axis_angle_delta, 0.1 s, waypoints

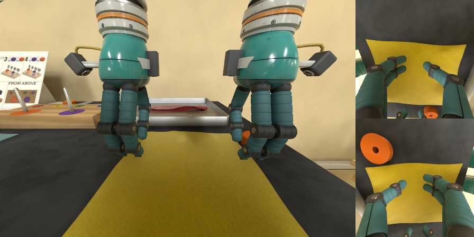R 363 -110 50, -3 1 -100, -100 4 3, 34, tips 0 -26 145, 12 25 147, -12 25 147. L 370 70 50, -3 1 -100, 100 -6 -3, 34, tips 0 26 145, 12 -25 146, -12 -25 146. Base. Head 0 20. Camera 192 0 154, 94 0 -34, 0 -100 0

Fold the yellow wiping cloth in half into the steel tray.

right position: 0.0 0.0 -0.2; gripper: 3.4; thumb: 0.0 0.0 0.0; index: 0.0 0.1 0.0; middle: 0.0 0.0 0.0
left position: 0.1 0.0 0.0; gripper: 3.5; thumb: 0.0 -0.1 -0.1; index: 0.0 -0.1 0.0; middle: 0.0 -0.1 0.0
base: 0.0 0.0 0.0
head: 0.1 0.2
